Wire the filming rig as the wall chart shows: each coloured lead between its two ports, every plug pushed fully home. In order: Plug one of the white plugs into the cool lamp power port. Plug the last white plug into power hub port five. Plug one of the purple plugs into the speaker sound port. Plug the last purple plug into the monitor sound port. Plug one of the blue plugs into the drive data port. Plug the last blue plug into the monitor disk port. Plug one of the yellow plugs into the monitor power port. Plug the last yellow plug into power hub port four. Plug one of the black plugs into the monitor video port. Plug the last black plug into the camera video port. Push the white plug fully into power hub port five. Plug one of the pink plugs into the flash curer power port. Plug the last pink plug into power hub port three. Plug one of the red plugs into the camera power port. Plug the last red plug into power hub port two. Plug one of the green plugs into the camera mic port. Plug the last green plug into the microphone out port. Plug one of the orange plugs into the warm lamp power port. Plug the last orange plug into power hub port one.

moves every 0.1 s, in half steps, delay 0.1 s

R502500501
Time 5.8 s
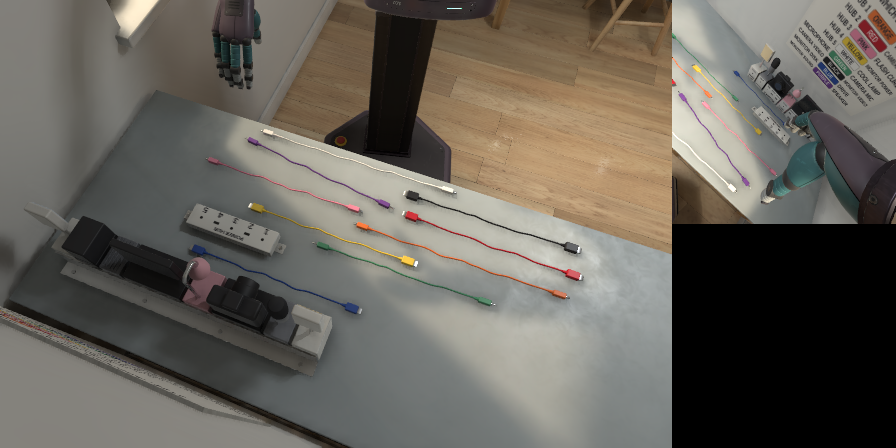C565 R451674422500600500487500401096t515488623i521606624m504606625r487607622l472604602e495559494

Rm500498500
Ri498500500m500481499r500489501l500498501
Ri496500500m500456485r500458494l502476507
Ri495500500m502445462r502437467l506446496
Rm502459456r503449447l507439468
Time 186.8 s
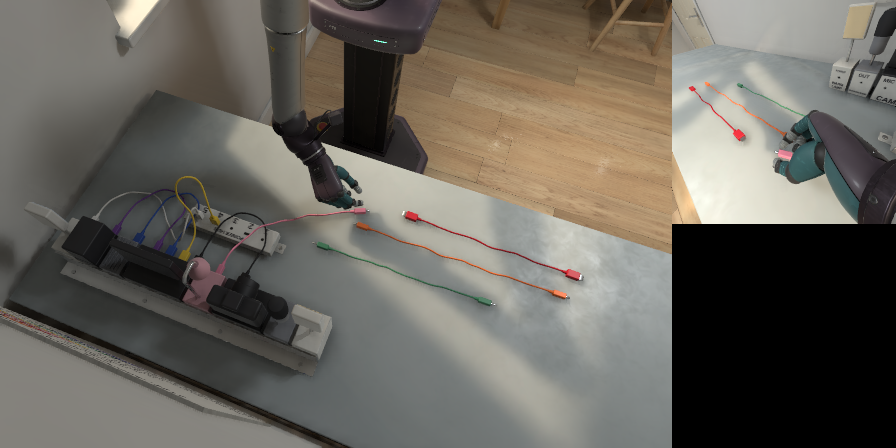C565 R506740381566575502503500400007t514531624i516563626m507543574r490540566l479539559e474617421

R503528484t501497500
R502536479499498502500i500501500
R502538481
R501534487
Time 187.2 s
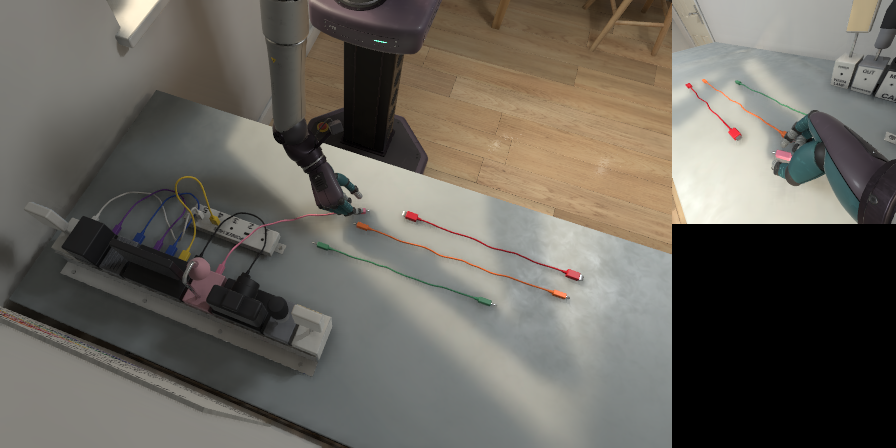C565 R506745378566575503504500400012t515528624i515566625m507544574r490540566l479539559e473621419

R500526496
R499516497
R499508502
hold
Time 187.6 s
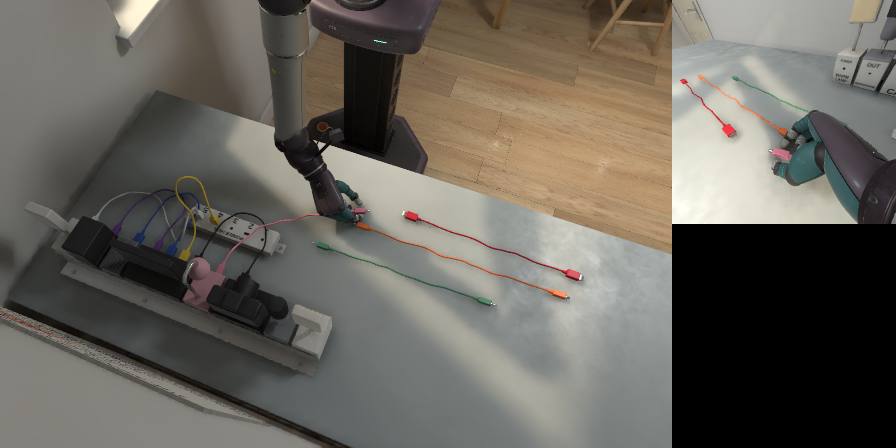C565 R506749377566575503504500400012t515528624i515566625m507544574r490540566l479539559e473626417

Rt499500500
hold
Rt499501500
Rt499505499i500496499m500500499r500500499l500500499
Rt500513497i501488497m500500497r500500497l500500498
Rt501522493i503480493l500500497
Rt502524491i504478491m500500497r500500497
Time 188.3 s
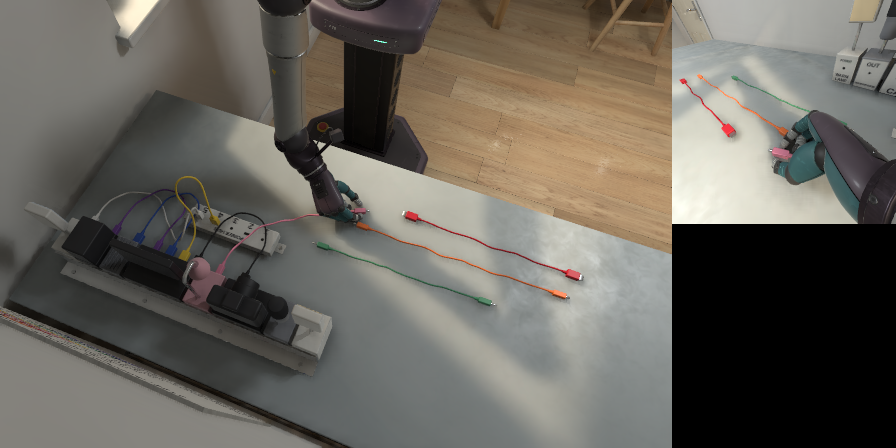C565 R506749377566575503504500400005t516533623i516561624m507544573r490540565l479539559e473626417

Rt501513495i502487495m500500497r500500497l501501498
Rt500505499i501494499m500500497l501501498
Rm500500497r500500497l501501498
Rm500500497l500500498
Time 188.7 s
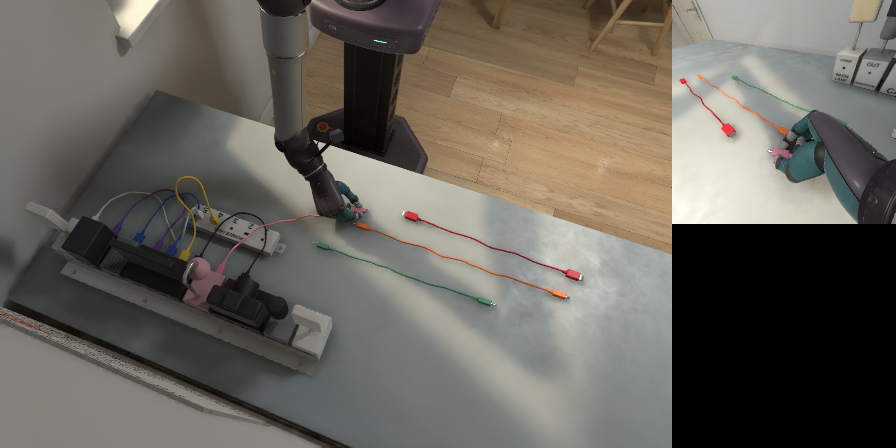C565 R506749377566575503504500400000t516537623i516559624m507544569r490540561l479540555e473626417

Rt501509498i501491497m500500497r500501497l500500498
hold
Rm500500497r500501498l500501498
R500498500
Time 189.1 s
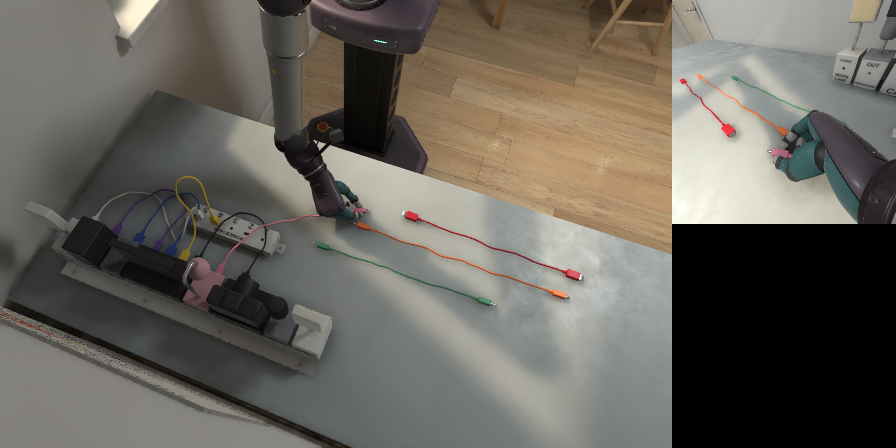C565 R506749377566575503504500400000t516536623i516559624m507544565r490541558l479540553e473626417

R500488500
R499474502t501509497i502490497m499501499r500501499l500501499
R491452500499494506500
R477438499497488516500
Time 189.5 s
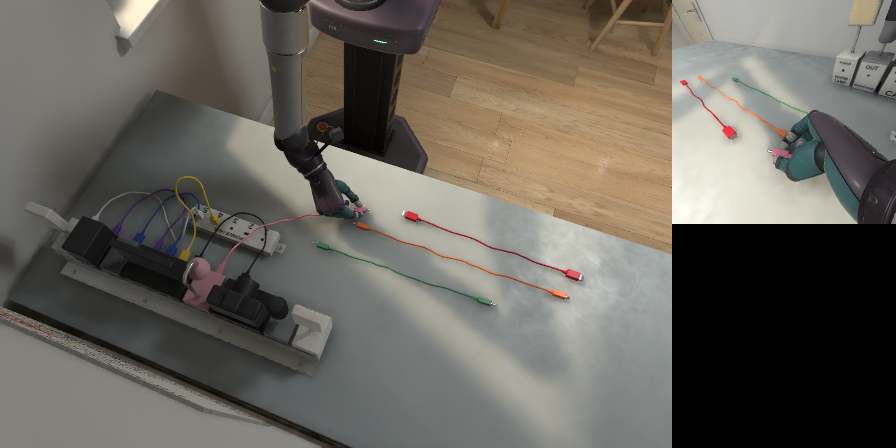C565 R506747376566575503504500400000t516536623i516559624m506544563r490542557l478542551e473625417

R450434494494474534500t501511496i501489496r499501499
R425438492490462552500t501514495i502486495
R407444488486452564500t502517494i503483494
R398446489481448570500t502519493i504481492r500501500
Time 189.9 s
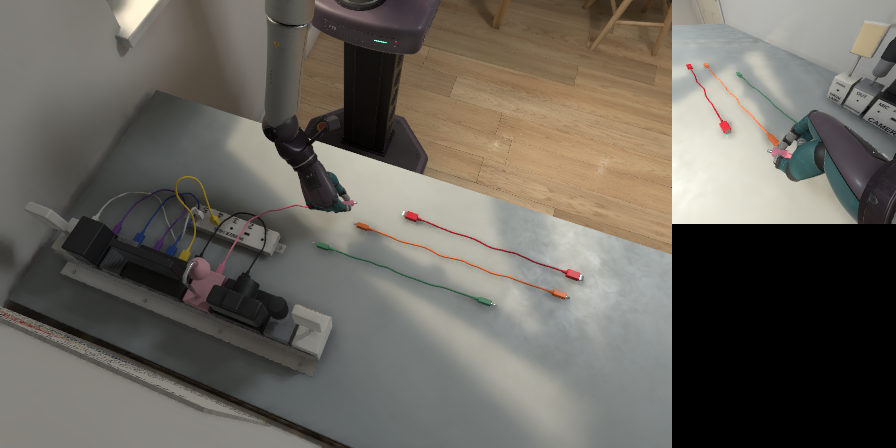C565 R497737376547588509520499402000t516537623i516558624m506545563r490542556l478542551e479613422

R396450490474446570500t502517494i503483493
R394452493468446569500t501509497i499490496
R393460495463446567500
R391472496458446562500t502509497
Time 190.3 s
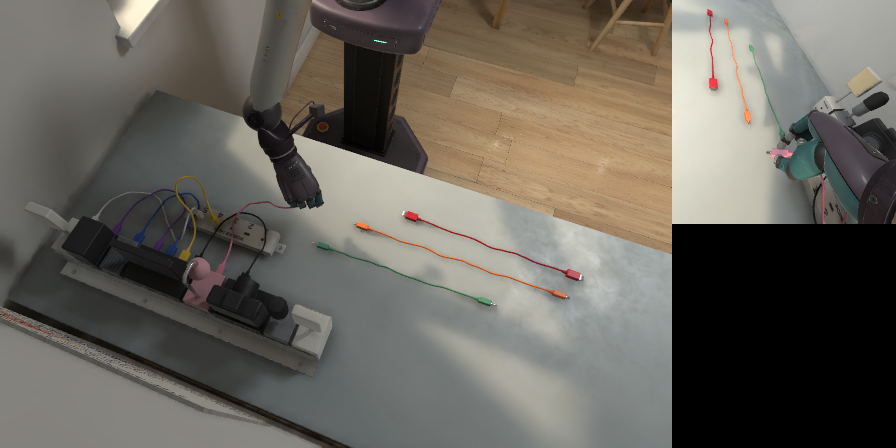C565 R477729373506600502550499413000t515537624i517558625m506545563r490543556l478542551e485603428

R388486497455446559500
R383496498450446555500
R381504499443446552500
R380508500438446547500t501513496i502488496
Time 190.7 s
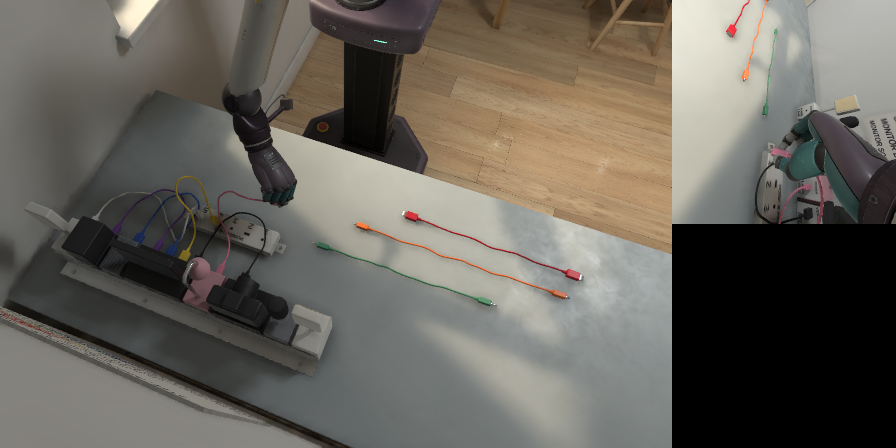C565 R457727371477593473575499434000t516536624i516558625m506545563r490543556l478542551e479601432

R383512499439450541500t502516494i503485494
R391516494444454533500t502518493i503482493
R418526484457466523500t502520492i504480491
R444536478472480514500t501518493i503481492
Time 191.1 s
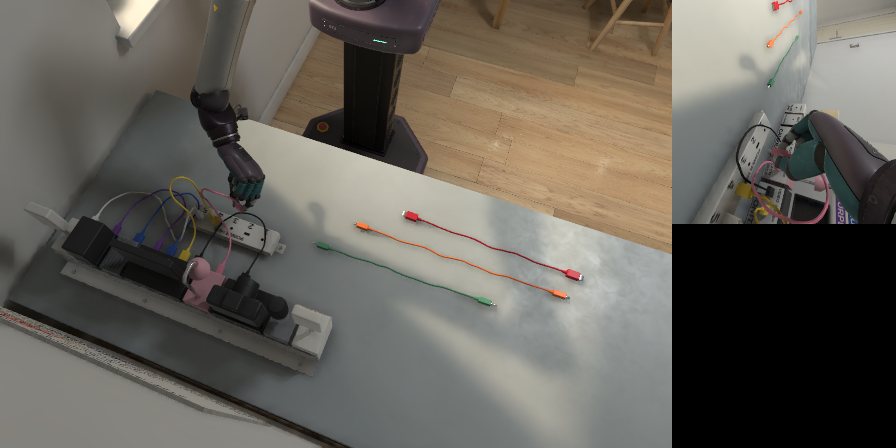C565 R437728369471571436591500458000t517537623i516558625m506545563r490543556l478542551e463610434

R473542477t501510497i500489496m500501499r500500499
R486542483t503508497
R496534489t505509497i500490496
R497524497500500500500t503510497
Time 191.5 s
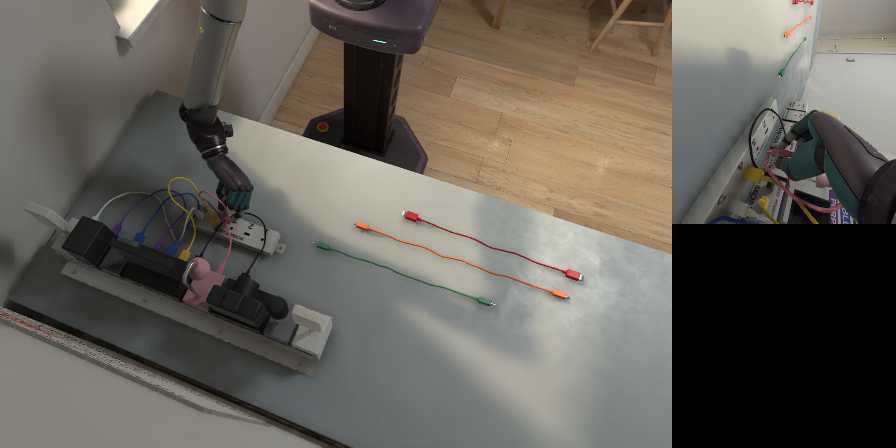C565 R432735365472564429593500464001t516536624i517558625m506546562r490543555l478542551e455620432

R500512500
hold
hold
Rt499511496i502490497m500499501
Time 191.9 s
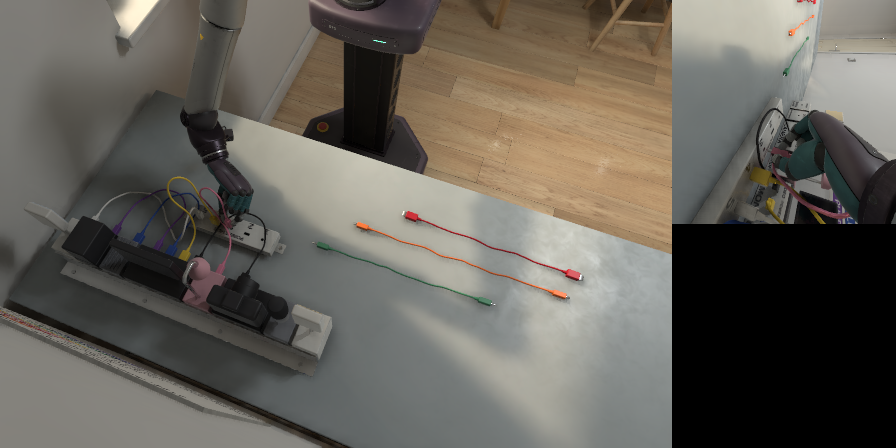C565 R432737365472564429593500464001t517536624i516558624m506546562r490543555l478542551e454623431

hold
hold
hold
hold
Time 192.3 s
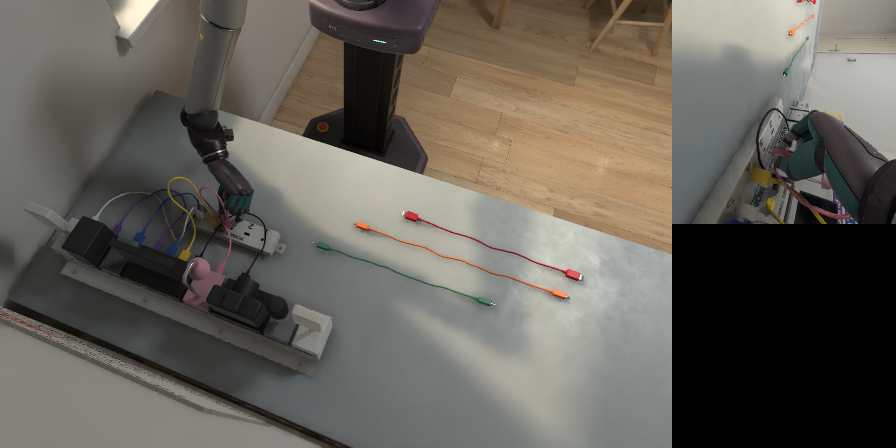C565 R432737365472564429593500464000t516537623i516559625m506545563r490543555l478542551e454623431

hold
hold
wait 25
R499502502502500494500
R499506502503500488500
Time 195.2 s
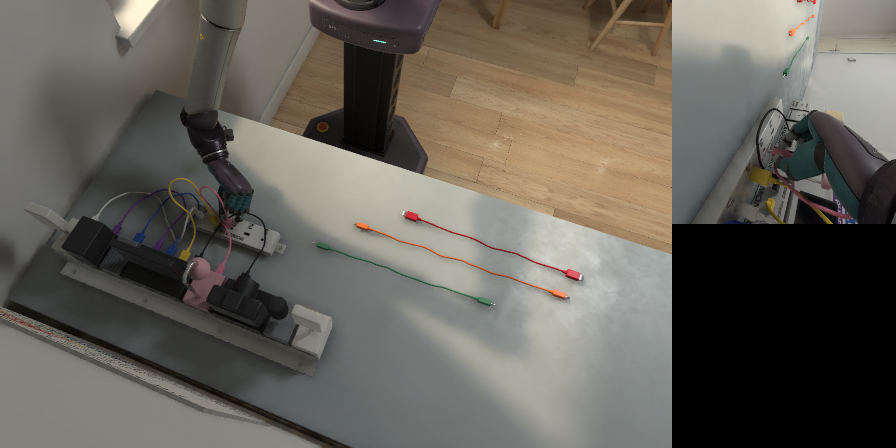C565 R432737365472564429593500464000t516537623i516559625m506545563r490543555l478542551e454623431

R497508503504500486500
R497508503502500490500
R499508502
R501506503
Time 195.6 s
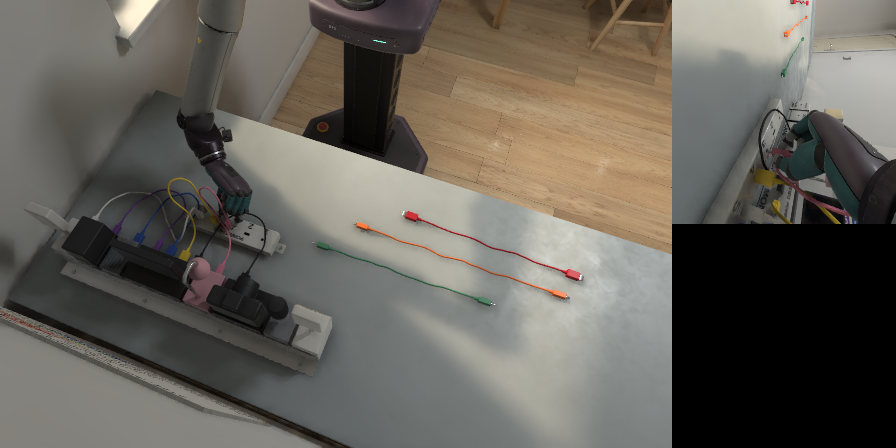C565 R431739365476567430593495464000t516537623i516559625m506545563r490543555l478542551e452625431

hold
hold
R500502500t501513496i502486495
Rt501515495i502483494
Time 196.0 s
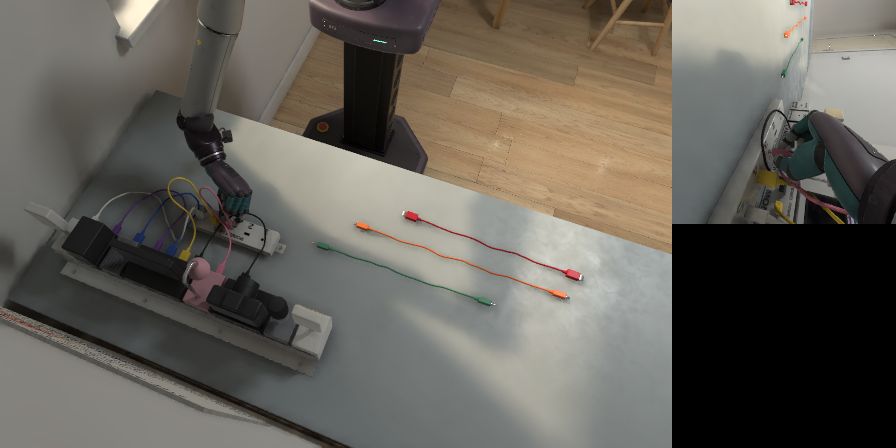C565 R432739365477567430593494464000t515537623i516559625m506545563r490543555l478542551e452626431

Rt502518493i503481492
Rt503521491i504478490
Rt503524490i504475489
R499502502500500496500t503525489i505474488
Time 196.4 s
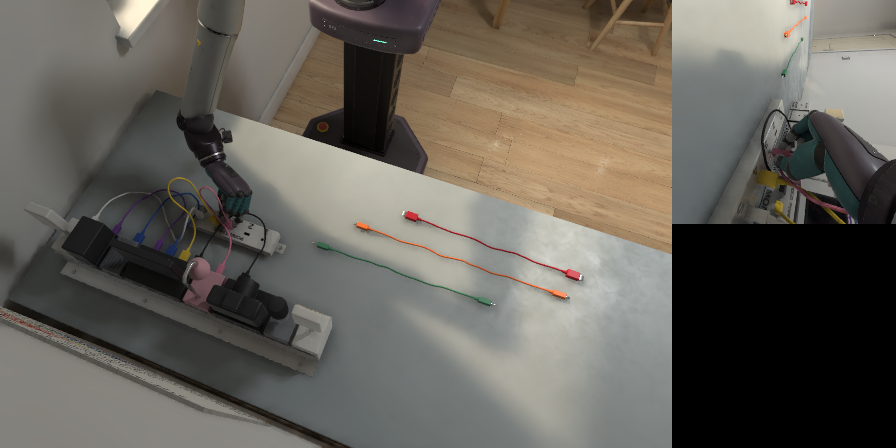C565 R432739365477567430593494464000t515538623i516559625m506545563r490543555l478542551e452626431

R497504503496500489500
R494508504495500482500
R491510505492498479500
R491512505492500479500
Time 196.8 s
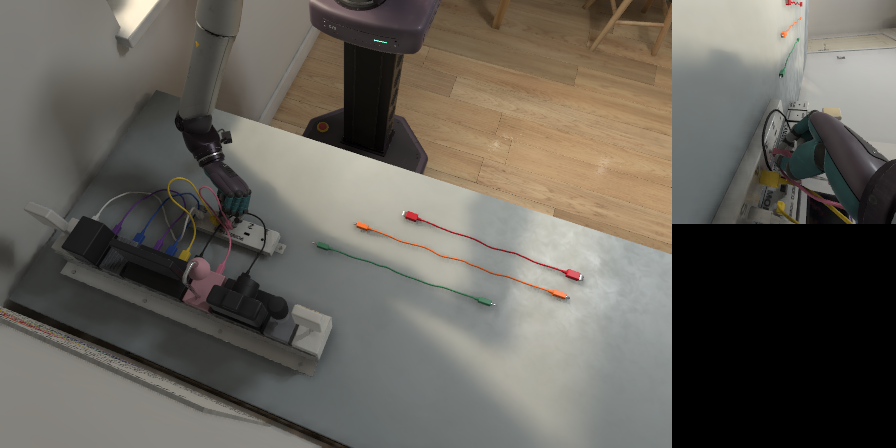C565 R431740365480567429593489464000t514538623i516559625m506545563r490543555l478542551e450628431

R494514504493500482500
R497516503
R497518503
R499520502502500501500
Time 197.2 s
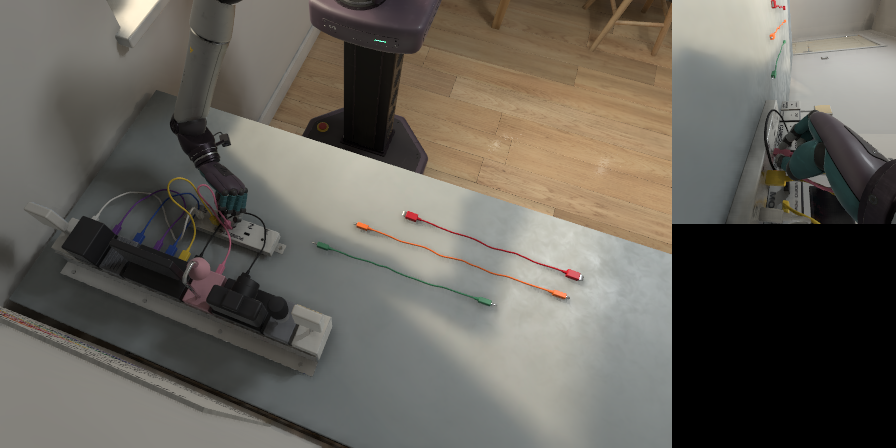C565 R431741365488566426591477465000t513539623i516559625m506545563r490543555l478542551e446634433

R500520500505500509500
R500518500506500511500
R500512500
hold
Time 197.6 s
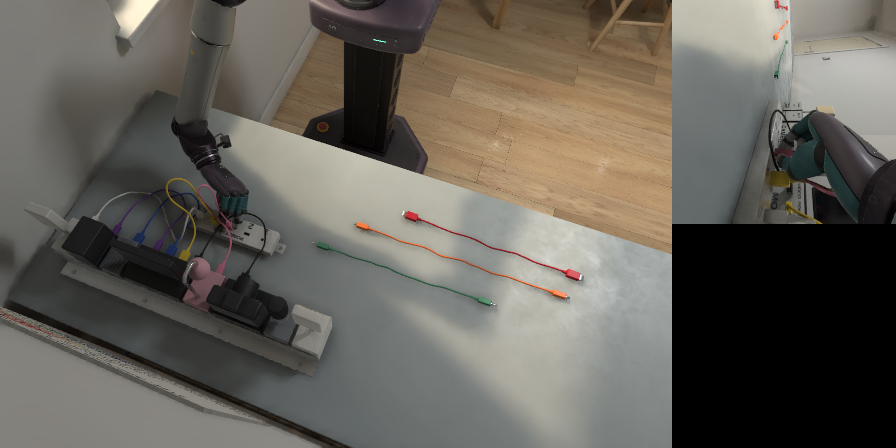C565 R431742365486566426592480465000t511540622i516560625m506545563r490543555l478542551e446634432

hold
R497508501503500503500r500500501
R499508502502500505500t506516494i504480492m500500502r500499502l500499501
R500506500503500508500t505502499i501493497m500499507r500499504l501498505
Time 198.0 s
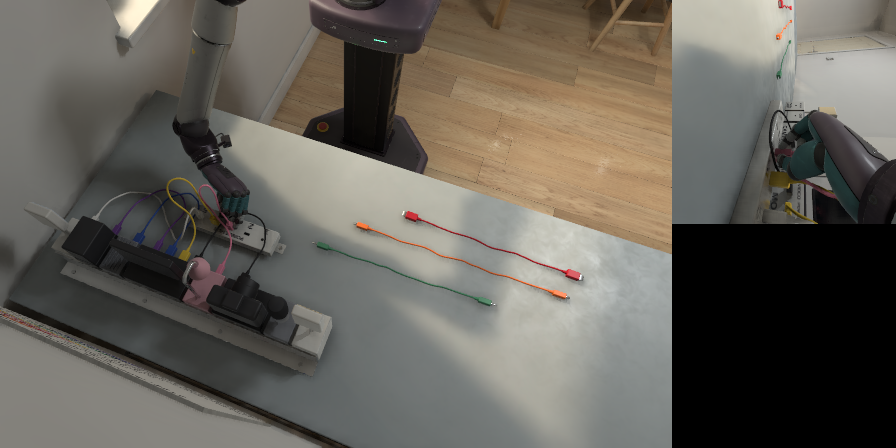C565 R431742365485566427592482465000t511540622i516560625m506545563r490543556l478542551e447633432

R502504501502502510500t504492502i499502500r500498508l501497506
R506502502502500512500t504490502i498503500m500499509r500499505l501498507
R507496503501500513500t503491502
R510494511500500515500t503492501r500500502l500500502
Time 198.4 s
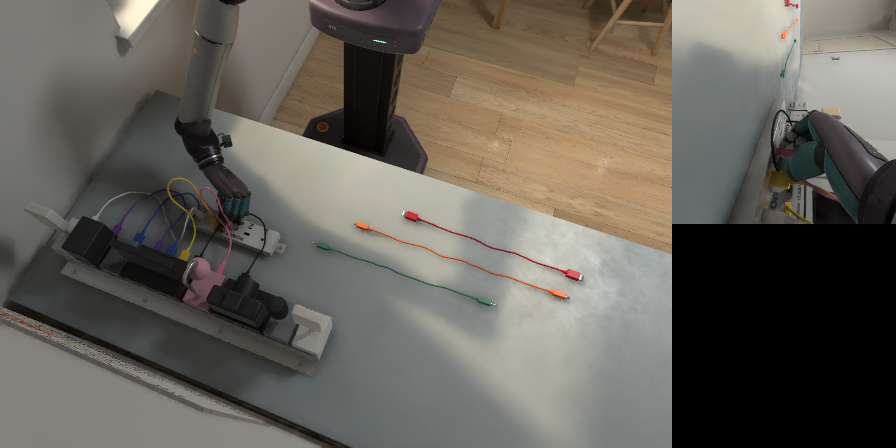C565 R431743365482566427593487464002t513536623i515562625m506543570r490541563l479539557e448632431

R515490522502502516500t504494501r500499503l500500501
R519480537502502516500t503496501r500500502
R527468549503502514500i500499500r500500502
R547458548506506507500t500501500
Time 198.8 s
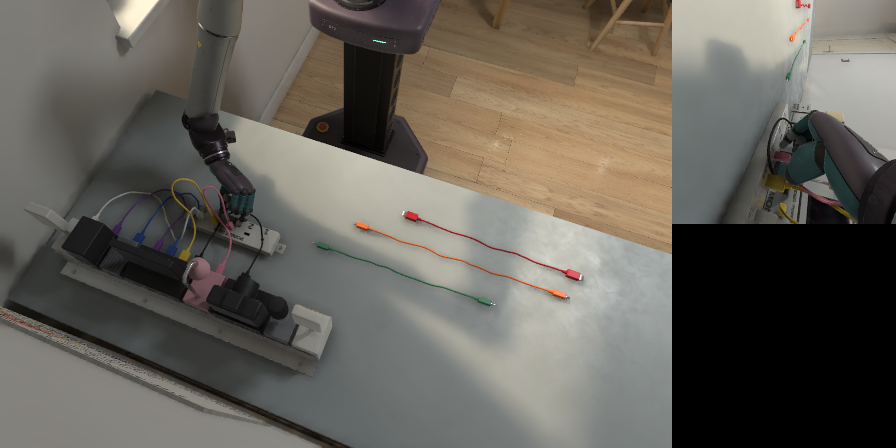C565 R433742368475565428593496464011t516528625i515563625m506543574r490540565l479539559e451627432

R573454538509512495500t498504499
R607458514514520482500
R635466491518528473500
R654472475520532469500
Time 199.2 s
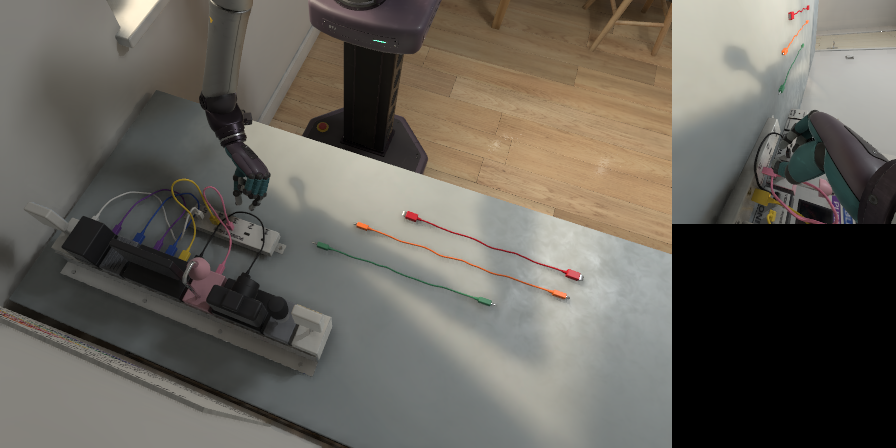C565 R443735375471568433591497458008t515530624i515563625m506543574r490540566l479539560e457615434

R661476469521534467500
R663478470519534467500
R661478469518534464500
R661478469515534465500
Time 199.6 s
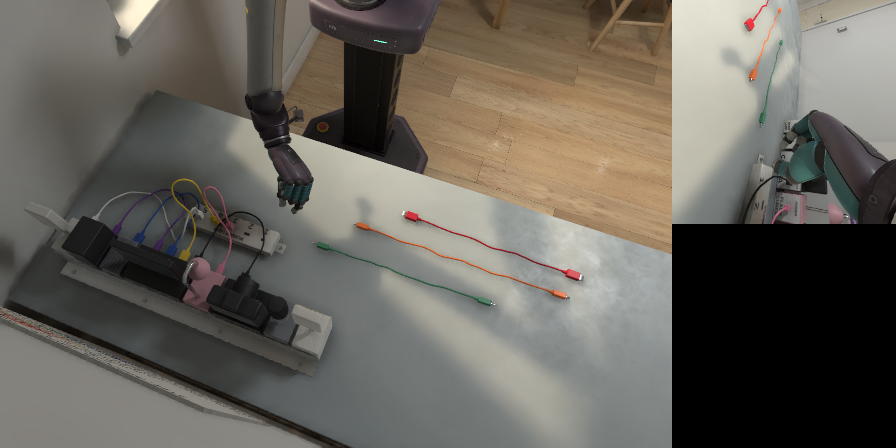C565 R470731370473580447579487440007t515530624i515563625m506543574r490540566l479539560e470606432

R661478469515532465500
R661478469514532467500
R660478469514532467500
R660478469512532466500
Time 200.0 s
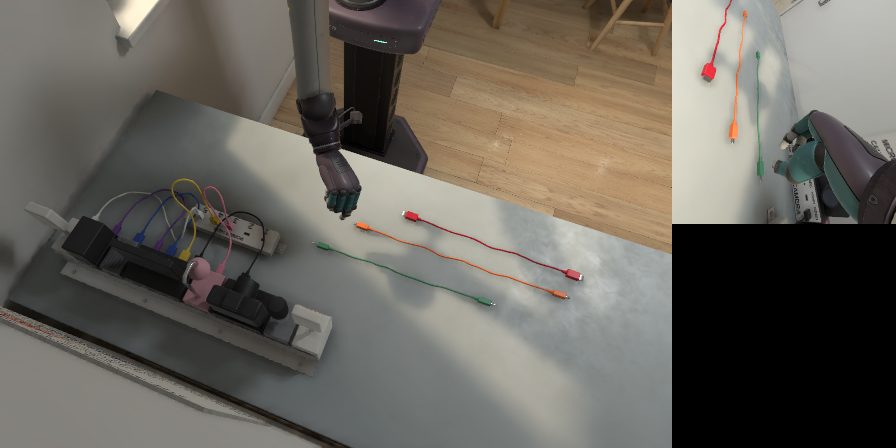C565 R497728365482589459562479425007t515530624i515563625m506543574r490540566l479539560e483602429

R660480469512530468500
R659484471512530468500
R659490471513530469500
R659498471513530469500
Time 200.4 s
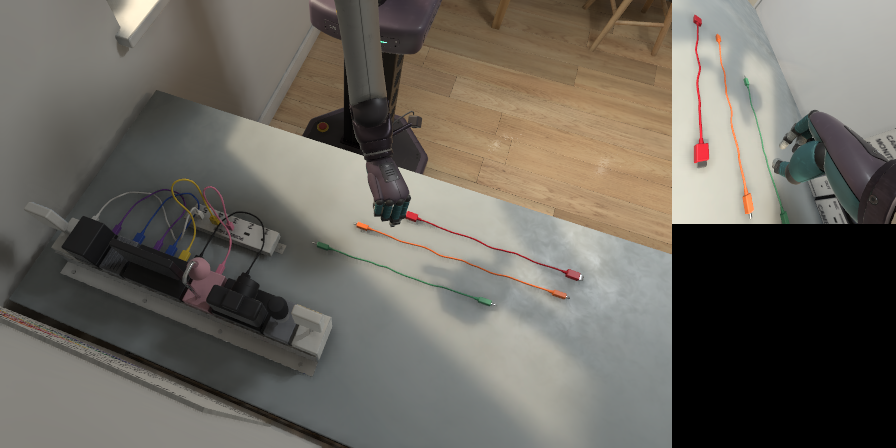C565 R525725359493595469543475413007t515530624i515563625m506543574r490540566l479539560e499600426

R659504471513530469500
R659508471513532469500
R657510470513532469500
R659510471512532466500
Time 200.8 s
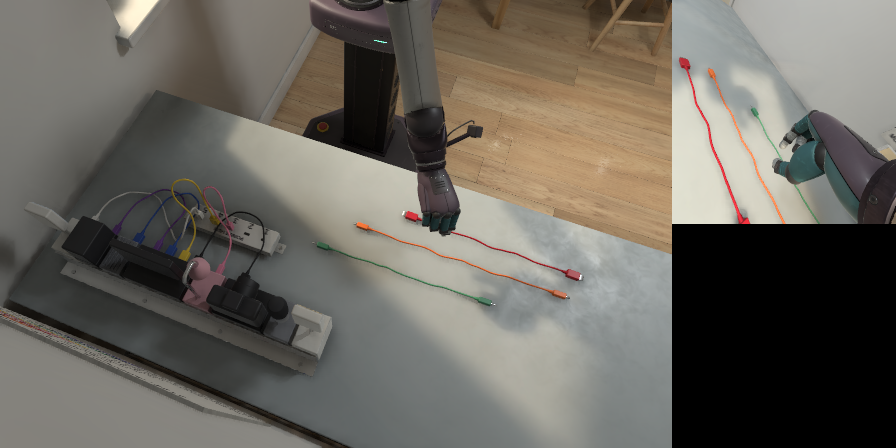C565 R553726354506597477522476405007t515530624i515563625m506543574r490540566l479539560e517603424

R659510471512532466500
R658510472513532464500e607550505
R658510472513534464500e607558509
R658512472511534464500
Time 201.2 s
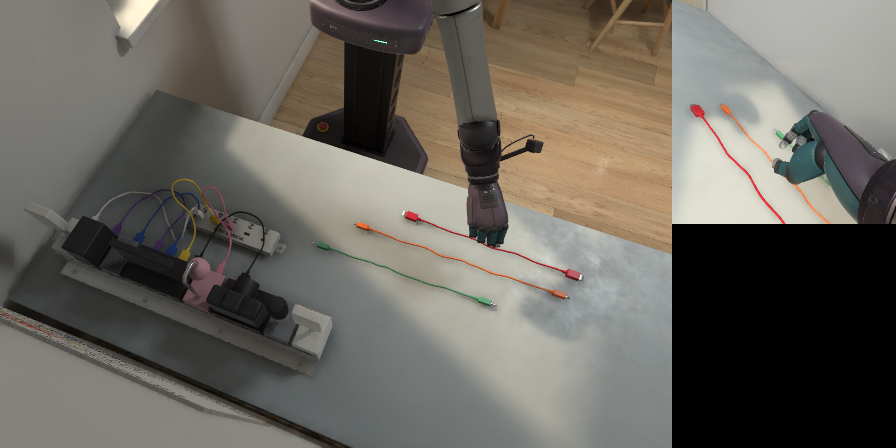C565 R580728349521596483500482402007t515530624i515563625m506543574r490540566l479539560e537610424

R658512472510534463500
R655512473510536463500
R650516476508536462500
R624528480507530468500
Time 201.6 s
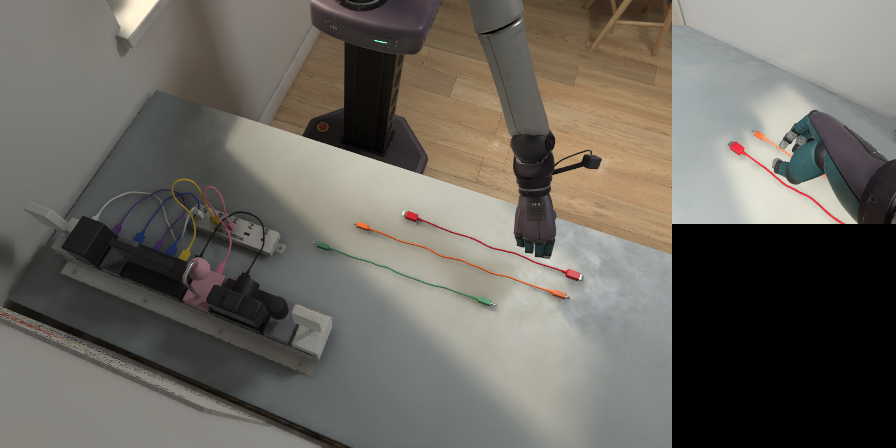C565 R608730343538591483477491403007t515530624i515563625m506543574r490540566l479539560e552622425

R592540488504524476500
R553542493502514486500
R524538500
R506524501
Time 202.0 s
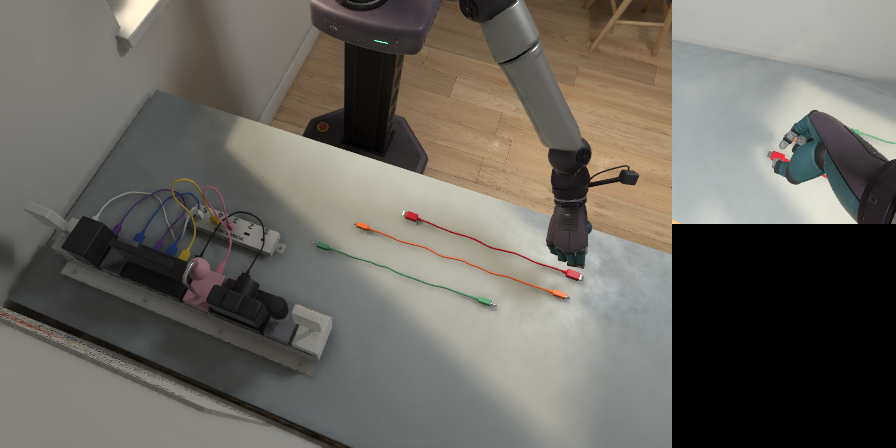C565 R627736340549585480462499407007t515530624i515563625m506543574r490540566l479539560e558637423

hold
hold
hold
hold
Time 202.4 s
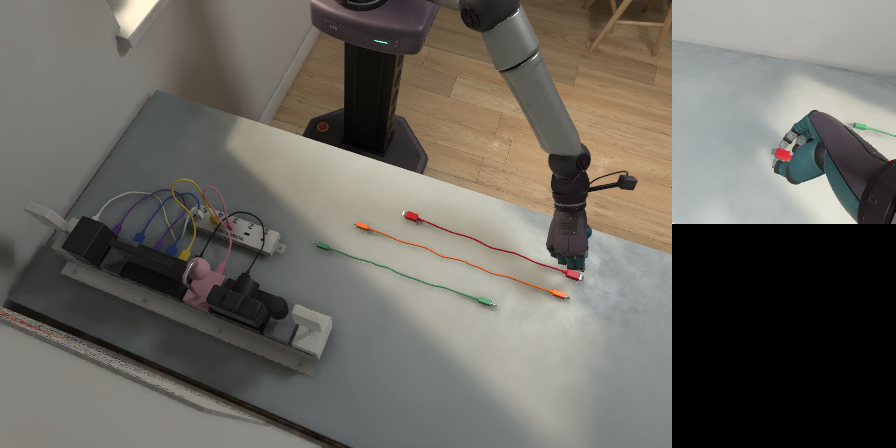C565 R628739340549584479462500408007t515530624i515563625m506543574r490540566l479539560e559640422

hold
R497498503
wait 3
R496504500t500494500i500506500
R495512496
R492524488
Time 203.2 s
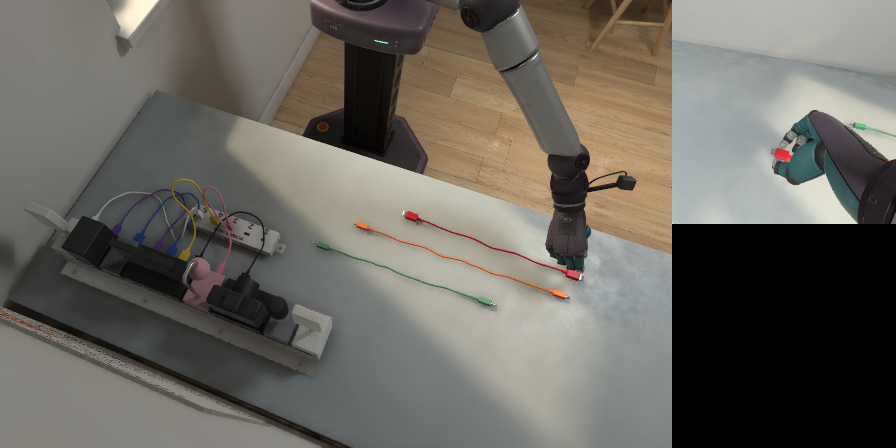C565 R627740340549584479462500408011t515528624i515565625m506543574r490540566l479539560e559640422

R492534483
R491538485
R494536489
R496526494
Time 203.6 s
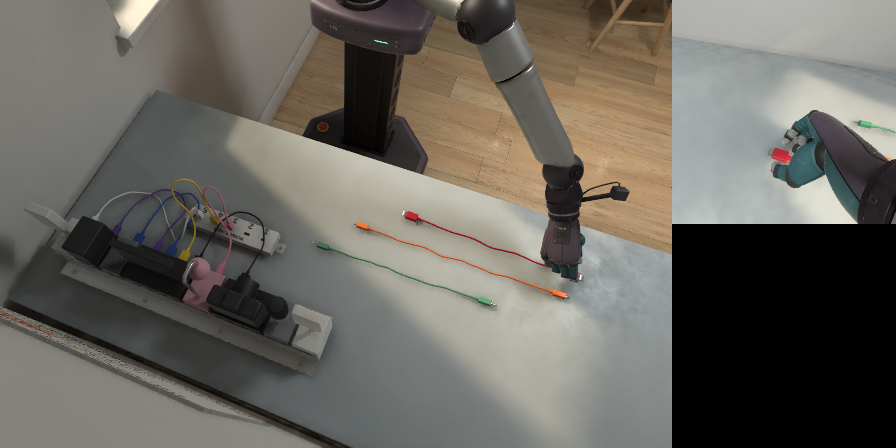C565 R626746337549584479462500408016t515525624i515568625m506543574r490540566l479539560e559646421

R498518499
hold
R498504504
hold
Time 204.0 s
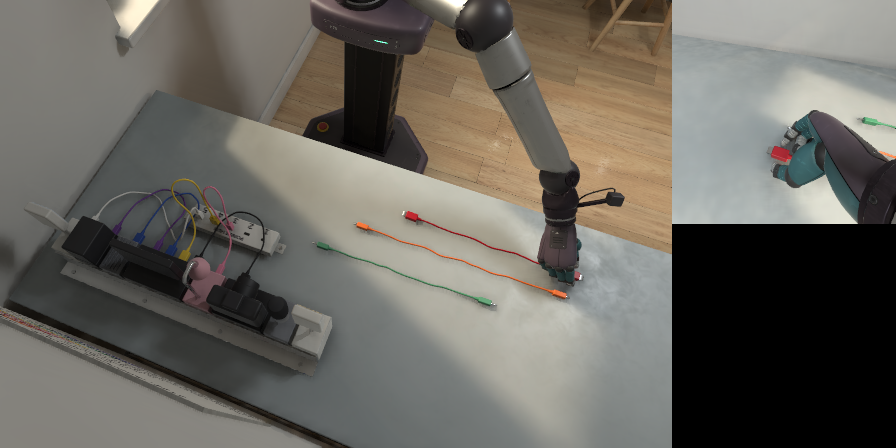C565 R626749336549584479462500408016t515525624i515568625m506543574r490540566l479539560e559650420

hold
Rt500504500i500495500
hold
Ri500495500
Rt499504500i500495500
Rt499504500i500495500
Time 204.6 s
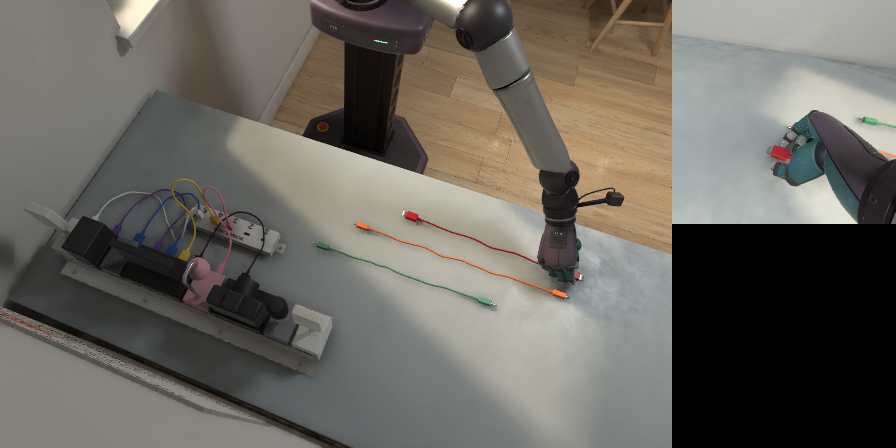C565 R626749336550584479462500408011t516527624i516564626m506543574r490540566l479539560e559650420

Rt499504500i500494500
Rt499504500i500494500
Rt500504499i501494498
Rt501515495i503485494m500500498r500500498l500501498
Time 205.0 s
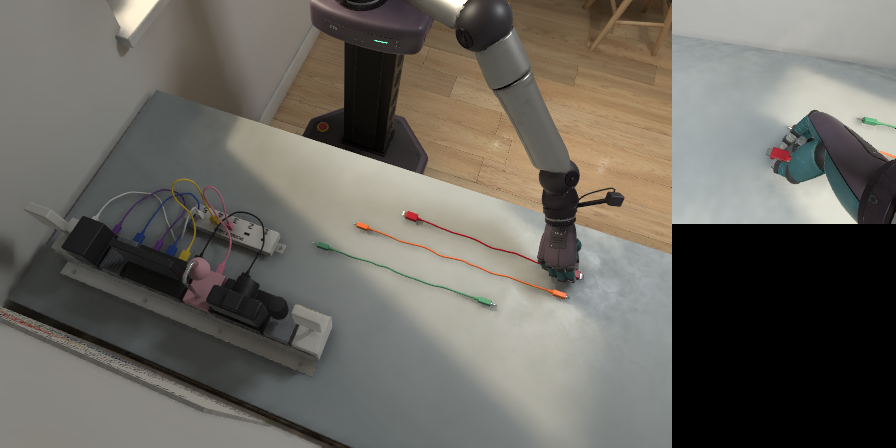C565 R626749336549584479462500408007t516530625i515560626m506543574r490540566l479539560e559650420

Rt502525490i505476488m500500497r500500497l501500497
Rt502529488i505474487m500500497l501501497
Ri505474488m500500497r500500497l501501497
Rt502527489m500500497r500500497
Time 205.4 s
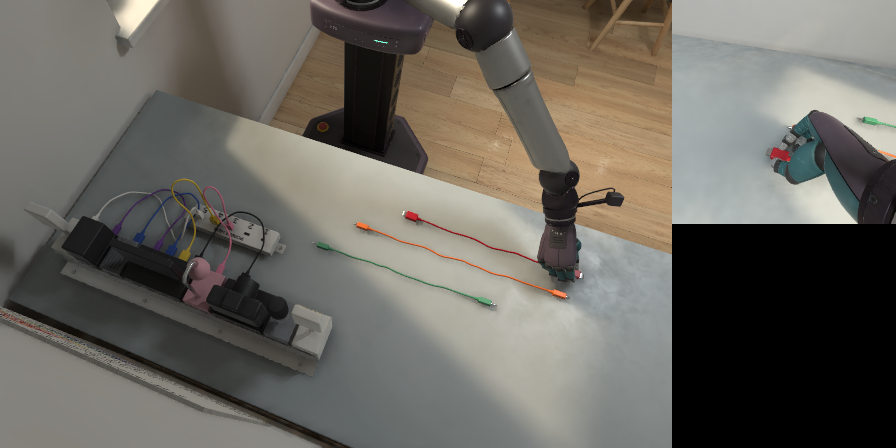C565 R626749336549584479462500408005t516531624i516558625m506543572r490540564l479539557e559650420

Rm500500497r500500497l500500498
Rm500500497r500500497l500500498
hold
Rm500500497r500501497l500501498
R499492502
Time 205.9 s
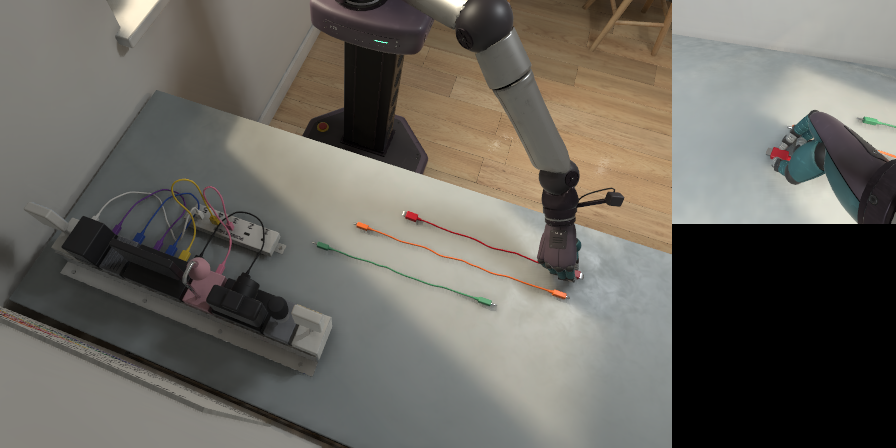C565 R626749336549584479462500408004t516532624i516558625m506544567r490540559l479540553e559650420

R499480502m500500497l500501498
R492462503501502498500t501524491i504476489r499501498
R480444507501504498500t501515495i503484494m500501498
R450440511500512500500t500511497i501487496m500501498l500501499e493428512
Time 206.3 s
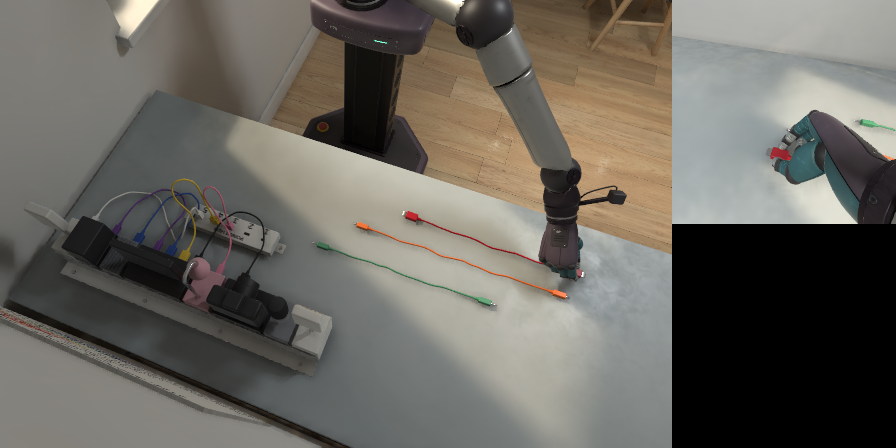C565 R625746336550584479461500408004t515532624i517559626m506544564r490542557l478541551e559648420

R417446516500520500500t501511497i500487495r500502499e490416518
R388456521500528500500t502512497
R370462524500534500500t503516495i503485494r500501500
R361464525500536500500t503519494i503483493
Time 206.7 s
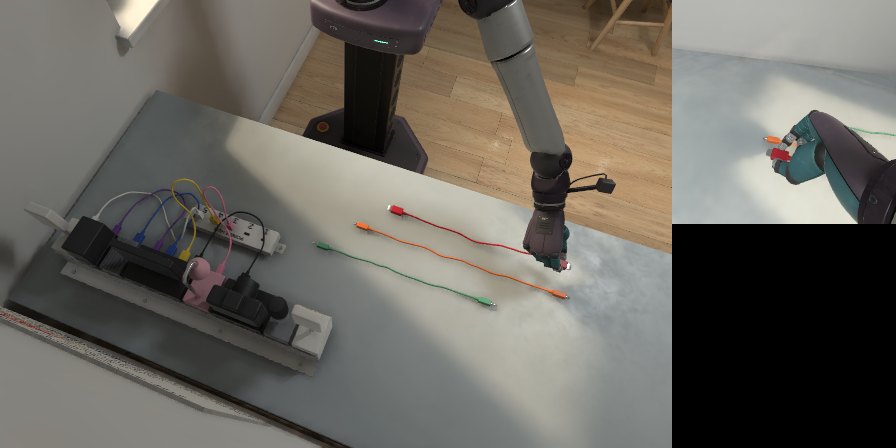C565 R612737339547584473451500413006t515530624i516558625m507545562r490543556l478542551e557634423

R359466524499538502500t503522492i504480492
R359466524499536502500t503525491i504478490
R361466525501536503500t503527489i503475488e469440517
R360466527502536501500t504527489i501473487
